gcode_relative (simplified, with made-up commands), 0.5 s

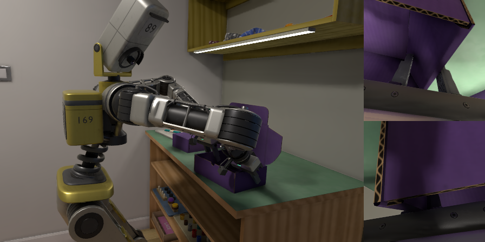R 496 -237 32, 62 5 -78, -9 100 -1, 9. L 461 -14 54, 40 2 -92, -9 100 -2, 41. Base. Camera -158 -912 400, 45 88 -17, 89 -45 2

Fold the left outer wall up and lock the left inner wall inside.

T1 G91 G1 X0.0 Y0.0 Z0.0 A0.0 B0.0 C0.0 S6.6
T2 G91 G1 X8.6 Y12.4 Z-11.1 A9.8 B-13.9 C-2.1 S26.6
